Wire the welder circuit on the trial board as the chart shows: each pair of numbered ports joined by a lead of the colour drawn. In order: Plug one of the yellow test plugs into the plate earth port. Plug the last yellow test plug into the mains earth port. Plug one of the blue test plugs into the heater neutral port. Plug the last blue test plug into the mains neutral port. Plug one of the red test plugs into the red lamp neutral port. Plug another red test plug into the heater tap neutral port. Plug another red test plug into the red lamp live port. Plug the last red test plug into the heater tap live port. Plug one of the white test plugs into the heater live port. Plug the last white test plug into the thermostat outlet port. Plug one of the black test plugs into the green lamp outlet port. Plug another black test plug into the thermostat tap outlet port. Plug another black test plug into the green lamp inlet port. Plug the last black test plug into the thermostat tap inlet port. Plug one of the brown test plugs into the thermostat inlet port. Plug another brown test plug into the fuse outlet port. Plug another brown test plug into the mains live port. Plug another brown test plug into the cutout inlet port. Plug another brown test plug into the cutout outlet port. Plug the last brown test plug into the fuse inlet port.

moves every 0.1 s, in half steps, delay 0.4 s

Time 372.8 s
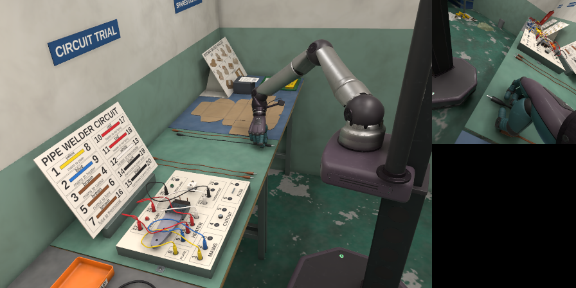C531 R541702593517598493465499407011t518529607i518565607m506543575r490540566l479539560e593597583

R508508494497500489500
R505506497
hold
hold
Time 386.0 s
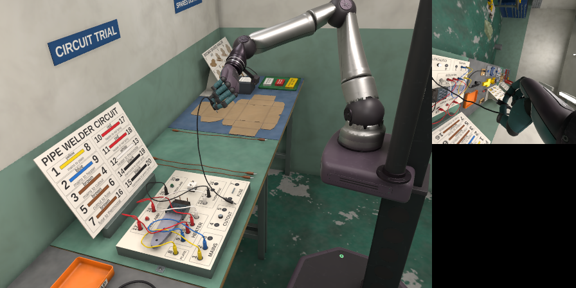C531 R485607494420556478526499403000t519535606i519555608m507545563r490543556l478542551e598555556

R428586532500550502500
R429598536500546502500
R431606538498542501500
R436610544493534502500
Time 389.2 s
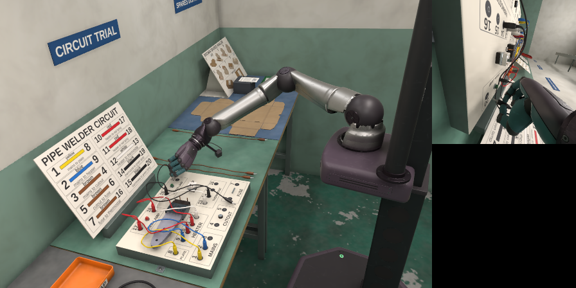C531 R443683521416554500500499400000t518535606i519555608m507544565r490542558l478541553e561619575

R506502501
R506504501
R508506502e503514503
R506508500e506520508
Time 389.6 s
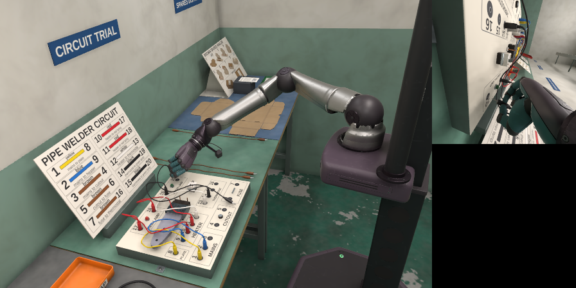C531 R443684521416554500500499400000t518535606i519555608m507544565r490542558l478541553e561619575

R508508500e504522507
R506506500e505518505
R508506502
R506506500
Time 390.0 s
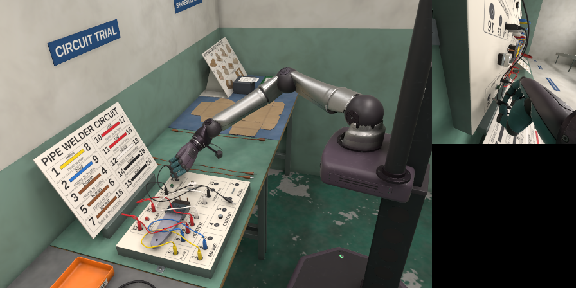C531 R443685521416554500500500400000t518535606i519555608m507544565r490542558l478541553e562620575

R506504501
R506502500
hold
R506502500i501495497m500501499r500501499
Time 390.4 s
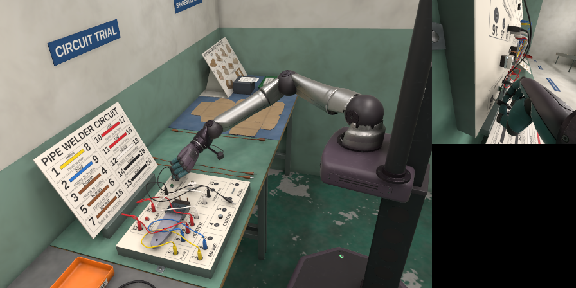C531 R444686521416554500500499400000t518535606i519555608m507544565r490542558l478541553e563623576

R508502500t501505498i501494497m500501498l500501499
R513502499t501506497i501493496r500501498
R513502499t501507497
R513502499t502508496i502492495m500500499
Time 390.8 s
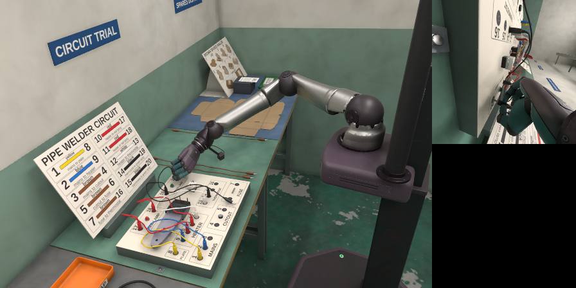C531 R445686521416554500500499400000t518535606i519555608m507544565r490542558l478541553e564623576

R512502501t502509496i502491495
R512502501l501500499
hold
R506504501
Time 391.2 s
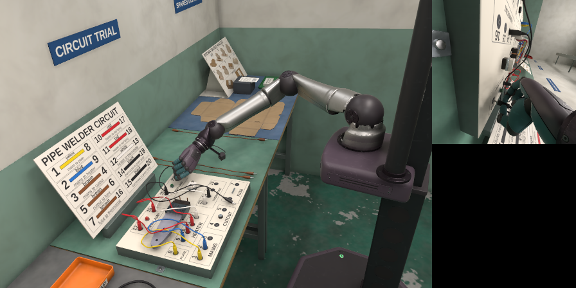C531 R446687521416554500500499400000t518535606i519555608m507545563r490543556l478542551e565623577

R501504502500500498500
R500506502500500490500
R496506499501500480500
R497506497501500471500
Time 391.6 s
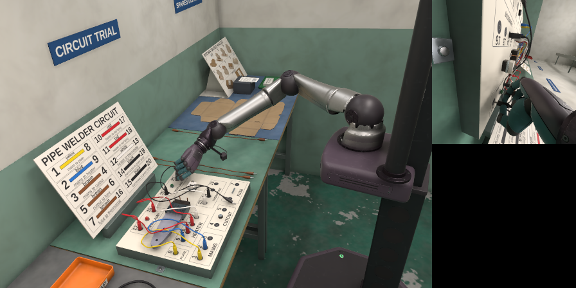C531 R448687521416554500500499400000t518535607i519555609m507545563r490543556l478542551e566623577

R499504496500500467500
R502500499500500465500t502508496
R502500500500500465500t502509496
R501500502500500475500
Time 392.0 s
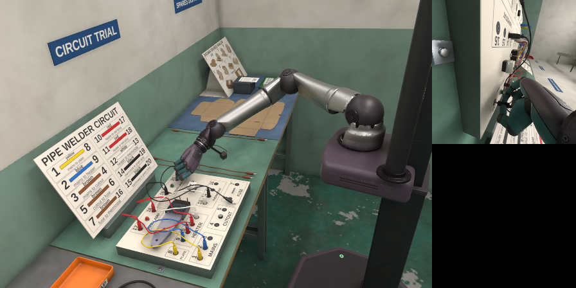C531 R447688522420560500500500400000t518535607i519555609m507545563r490543556l478542551e562617575

Rt501510495
hold
hold
hold
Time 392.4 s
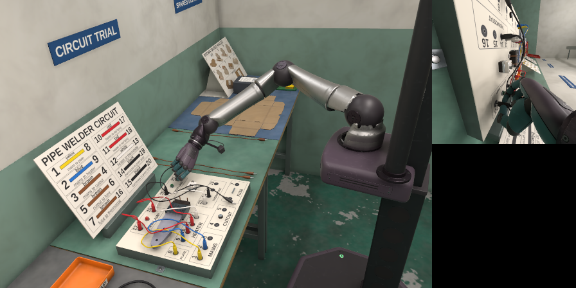C531 R448688521433574500500500400000t518535607i519555609m507545563r490543556l478542551e555608569

Rt501508496i501492495m500500501l500500501
Rt500502499i500499497m500499505r500498503l500500503
R502500500t500496501i499507499m500499509r500499505l501498506
Rt500493500i498510499m499501507r500498506l501498507
R502498499t500492500i498509500m499500506r500499505
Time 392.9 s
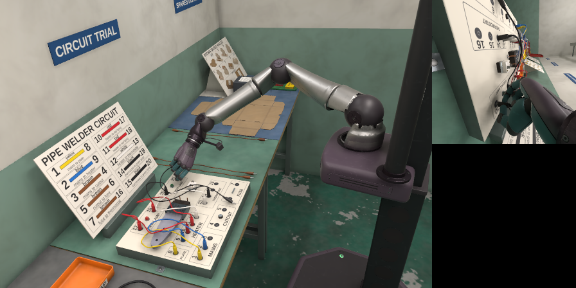C531 R448689521435576500500500400000t517535607i519556609m507545563r490543556l478542551e555607568

Rt500496499m500499504r500499504l500499503
Rt500499500i500501500m500499504r499500505
Rr499500505
Rr500500505
